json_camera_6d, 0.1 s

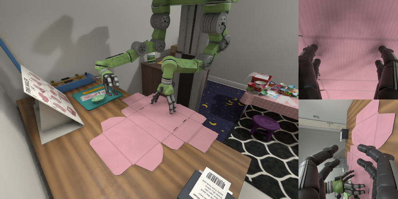R -198 -54 752, 47 66 -58, -26 74 63, 40, tips 18 -28 147, 18 28 147, -18 28 147, -18 -28 147. L 85 40 834, -9 89 45, 72 37 -58, 126, tips 19 74 147, 18 -74 147, -18 -74 147, -18 74 147. Base. Camera 1287, -1 -84 -54
{"right": {"position": [-0.198, -0.054, 0.752], "rotation": [-0.842, 0.146, -0.519, -0.258, 0.736, 0.626], "gripper": 0.040, "thumb": [0.018, -0.028, 0.147], "index": [0.018, 0.028, 0.147], "middle": [-0.018, 0.028, 0.147], "ring": [-0.018, -0.028, 0.147]}, "left": {"position": [0.085, 0.040, 0.834], "rotation": [0.685, -0.274, 0.675, 0.723, 0.367, -0.585], "gripper": 0.126, "thumb": [0.019, 0.074, 0.147], "index": [0.018, -0.074, 0.147], "middle": [-0.018, -0.074, 0.147], "ring": [-0.018, 0.074, 0.147]}, "base": [0.000, 0.000, 0.000]}

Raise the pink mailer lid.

{"right": {"position": [-0.195, -0.044, 0.755], "rotation": [-0.843, 0.145, -0.519, -0.258, 0.736, 0.626], "gripper": 0.040, "thumb": [0.018, -0.029, 0.147], "index": [0.018, 0.028, 0.147], "middle": [-0.018, 0.028, 0.146], "ring": [-0.018, -0.028, 0.147]}, "left": {"position": [0.091, 0.043, 0.842], "rotation": [0.665, -0.146, 0.732, 0.723, 0.369, -0.584], "gripper": 0.126, "thumb": [0.019, 0.073, 0.147], "index": [0.018, -0.074, 0.147], "middle": [-0.018, -0.074, 0.147], "ring": [-0.018, 0.074, 0.147]}, "base": [0.000, 0.000, 0.000]}
